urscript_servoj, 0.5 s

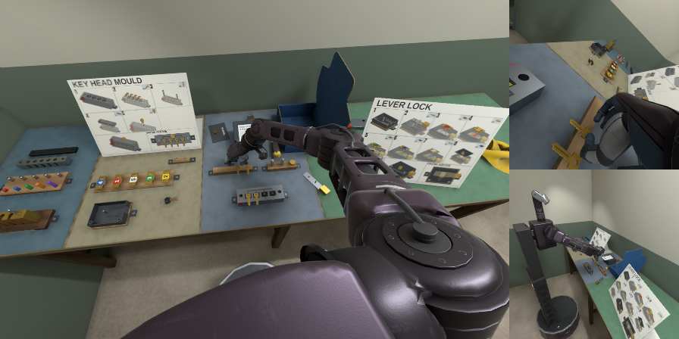R joints 55 33 -79 61 105 -47 -66, 530 -115 42, -1 0 -100, 25 97 0, 12, tips 15 22 91, 14 56 91, 6 36 62, -8 34 55, -18 33 50. Torso joints 792. Base. Head -21 58. Camera 116 -27 677, 49 -19 -85, -36 -93 0
servoj([0.9596, 0.5744, -1.3870, 1.0648, 1.8292, -0.8211, -1.1556])
rq_move(217)
set_thumb([0.015, 0.022, 0.091])
set_index([0.014, 0.056, 0.091])
set_middle([0.006, 0.036, 0.062])
set_ring([-0.008, 0.034, 0.055])
set_little([-0.018, 0.033, 0.050])
set_torso([0.792])
set_base([0.000, 0.000, 0.0000])
set_head([-0.3728, 1.0098])

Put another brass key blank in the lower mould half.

servoj([0.9624, 0.5549, -1.3810, 1.0296, 1.8305, -0.8259, -1.1719])
rq_move(216)
set_middle([0.006, 0.036, 0.063])
set_little([-0.018, 0.033, 0.049])
set_base([0.000, 0.000, 0.0001])
set_head([-0.3718, 1.0074])
